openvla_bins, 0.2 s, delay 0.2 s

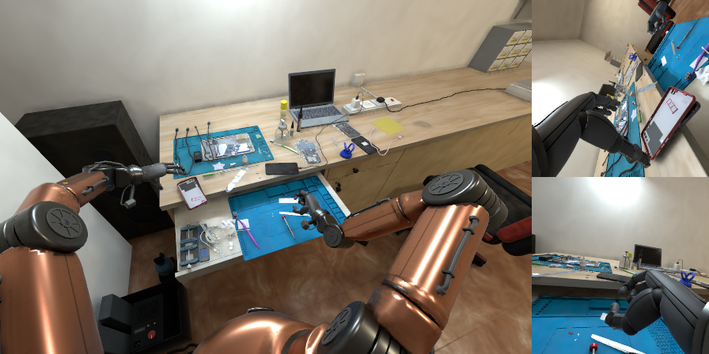R 103 96 792, -66 12 74, 20 -92 33, 8, tips 14 25 91, 15 55 92, 5 36 62, -9 34 55. L -340 10 770, 20 32 93, -80 59 -3, 81, tips 12 11 103, 18 -89 104, 4 -90 106, -11 -90 103. Camera 1427, 0 -70 -72

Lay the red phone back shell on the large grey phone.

128 128 128 128 128 128 27 128 128 128 128 128 128 128 128 128 128 128 128 118 133 107 141 148 117 255 128 128 128 128 128 128 128 128 128 128 128 128
